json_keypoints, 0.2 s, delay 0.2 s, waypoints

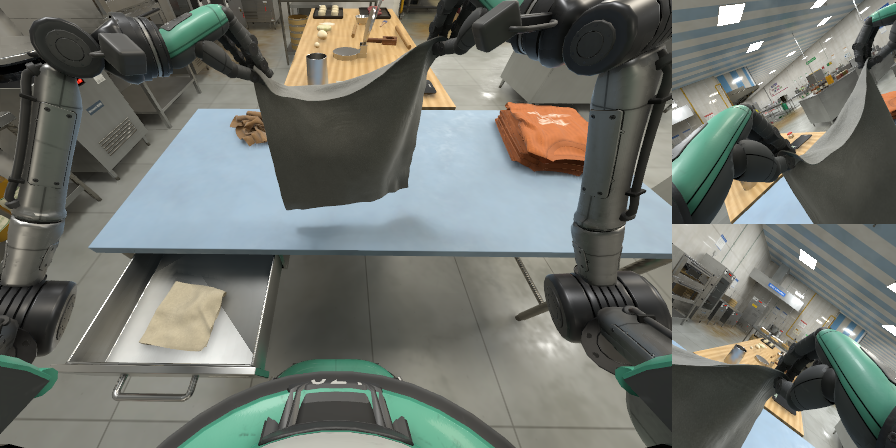R 543 -159 1226, 68 21 -71, 68 19 71, 0, tips 16 44 122, 21 57 125, 4 55 124, -13 53 122, -28 55 109. L 541 123 1188, 41 -56 -72, -59 44 -68, 0, tips 14 -41 125, 20 -52 126, 3 -49 127, -13 -47 122, -27 -49 109. Base. Head 0 48. Camera 113 0 1334, 61 0 -80, 0 -100 0
{"right": {"points": [462.0, -183.6, 1311.2, 536.3, -160.7, 1219.3, 550.0, -157.0, 1233.5], "thumb": [16.0, 44.2, 121.9], "index": [21.4, 57.5, 124.6], "middle": [4.5, 55.1, 124.0], "ring": [-12.6, 52.6, 121.6], "little": [-27.5, 54.5, 109.4]}, "left": {"points": [492.1, 190.7, 1274.2, 535.6, 127.7, 1181.2, 547.4, 119.0, 1194.8], "thumb": [14.1, -41.0, 124.9], "index": [20.0, -52.2, 126.1], "middle": [2.9, -49.3, 126.5], "ring": [-12.7, -47.2, 121.8], "little": [-27.1, -48.7, 109.3]}, "base": [0.0, 0.0, 0.000], "head": [0.000, 0.838]}

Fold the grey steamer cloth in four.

{"right": {"points": [462.4, -189.4, 1301.4, 536.3, -162.5, 1210.2, 550.0, -159.2, 1224.4], "thumb": [16.9, 52.8, 118.8], "index": [20.4, 50.2, 122.1], "middle": [4.6, 52.8, 123.0], "ring": [-12.6, 52.9, 121.6], "little": [-27.4, 54.9, 109.4]}, "left": {"points": [498.5, 195.0, 1279.6, 537.1, 128.7, 1186.8, 548.5, 119.3, 1200.4], "thumb": [16.8, -61.3, 117.0], "index": [19.5, -37.8, 121.1], "middle": [4.2, -43.4, 123.0], "ring": [-12.7, -47.8, 121.8], "little": [-27.2, -49.3, 109.3]}, "head": [-0.010, 0.832]}
